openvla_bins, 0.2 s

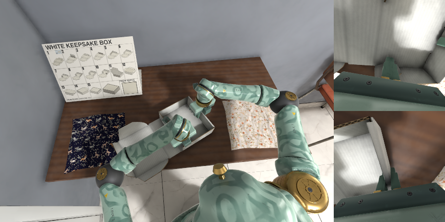R 162 19 838, 2 50 87, 85 -46 24, 9. L 81 138 770, 20 39 90, 83 -55 6, 0. Base. Camera 764, -2 -50 -87

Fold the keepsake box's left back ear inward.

128 128 128 128 128 128 16 129 128 128 128 128 128 0 128 128 128
